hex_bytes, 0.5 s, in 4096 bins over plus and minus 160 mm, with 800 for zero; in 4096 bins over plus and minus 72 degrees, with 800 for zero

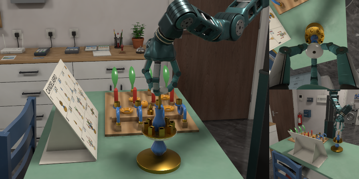R 74 309 912, -1 100 0, 71 0 -71, 46, tips 0 -30 152, 27 16 152, -28 16 152. Base. Camera 571, 0 32 95, 100 1 0

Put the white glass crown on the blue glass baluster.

803803A2C800800800CA6800800800800800800800800800800800800
